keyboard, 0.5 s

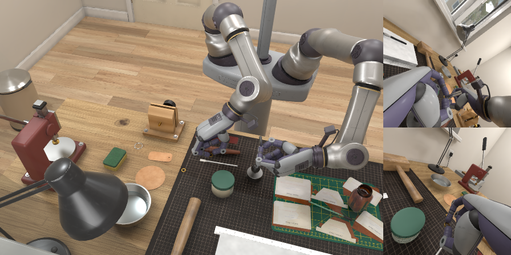R 40 838 701, -2 99 -15, -99 -4 -16, 0, tips 18 38 113, 24 62 115, 5 31 81, -11 28 71. L 174 754 666, -74 9 67, 65 -17 74, 0, tips 16 -40 114, 24 -60 115, 6 -32 78, -11 -28 71. Camera 900, -1 71 70, 100 2 0

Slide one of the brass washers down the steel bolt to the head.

R> d52 r77 k7 q31 l1 middle 0 1 -1 L> a12 f1 w4
